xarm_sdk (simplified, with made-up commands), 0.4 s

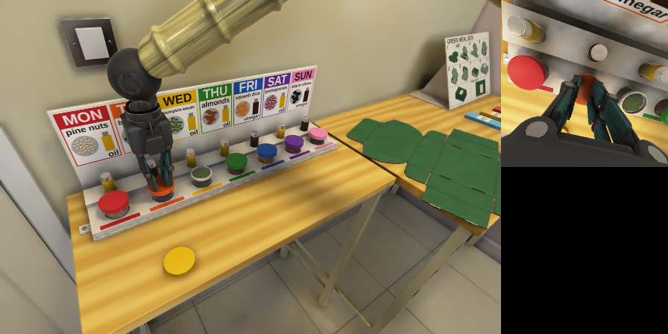R 833 102 938, 0 0 -100, -25 -97 0, 23. Base. Camera 389 300 1328, 51 -60 -62, -73 -68 5
arm.set_servo_cartesian([832.9, 101.5, 937.9, -179.9, 0.1, -14.6])
arm.set_gripper_position(172)
base.move(0.0, 0.0, 0.0)

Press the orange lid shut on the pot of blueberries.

arm.set_servo_cartesian([832.1, 101.7, 930.7, -179.9, 0.1, -14.7])
arm.set_gripper_position(170)
base.move(0.2, 0.0, 0.0)
